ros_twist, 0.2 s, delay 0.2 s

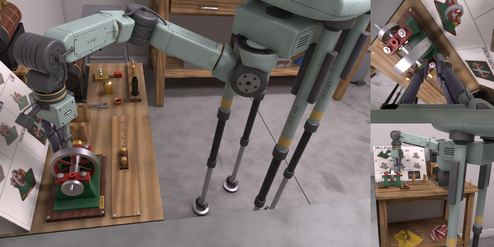R 775 -130 115, 0 0 -100, 29 -96 0, 17. Base. Camera 955 425 666, -56 -51 -65, -73 68 9

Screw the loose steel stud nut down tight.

twist: {linear: {x: -0.002, y: -0.009, z: -0.001}, angular: {x: 0.00, y: 0.00, z: -1.98}}
gripper: {position: 0.010}
cmd_vel: {linear: {x: 0.000, y: 0.000}, angular: {z: 0.00}}
